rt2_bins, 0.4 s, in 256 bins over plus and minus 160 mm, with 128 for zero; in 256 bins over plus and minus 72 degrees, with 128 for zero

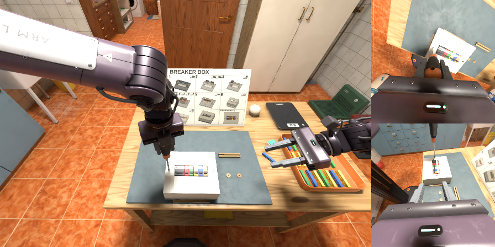R 380 -262 232, 1 86 -51, 100 -1 1, 46. L 400 66 241, 0 0 -100, 34 -94 0, 33. Base. Camera 133 -1 650, 67 1 -74, 1 -100 0

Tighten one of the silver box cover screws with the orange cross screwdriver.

0 128 128 128 128 128 128 148 128 128 128 128 128 44 254 128 128 128
